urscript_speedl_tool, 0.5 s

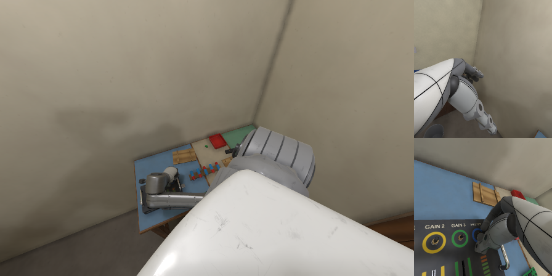R -207 768 367, 0 100 -1, 25 1 97, 0, tips 18 38 123, 19 63 124, 7 47 80, -11 44 71. L -416 66 -307, -13 67 73, 99 11 7, 104, tips 9 10 133, 25 -112 135, 7 -113 135, -11 -113 131. Base. Head -58 47. Camera 823, 0 74 68, 100 0 0

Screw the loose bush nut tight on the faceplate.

speedl(in_tool([0.003, 0.003, 0.004, -0.01, 0.00, -0.91]), a=5) # right
rq_move(245) # right
set_thumb([0.000, -0.007, -0.003]) # right
set_index([0.001, 0.007, 0.000]) # right
set_middle([0.000, 0.000, 0.000]) # right
set_ring([0.000, 0.000, 0.000]) # right
speedl(in_tool([0.000, -0.001, 0.000, 0.00, 0.00, 0.00]), a=5) # left
rq_move(0) # left
set_thumb([0.000, 0.000, 0.000]) # left
set_index([0.000, 0.000, 0.000]) # left
set_middle([0.000, 0.000, 0.000]) # left
set_ring([0.000, 0.000, 0.000]) # left
set_base([0.000, 0.000, 0.000])
set_head([0.00, 0.00])
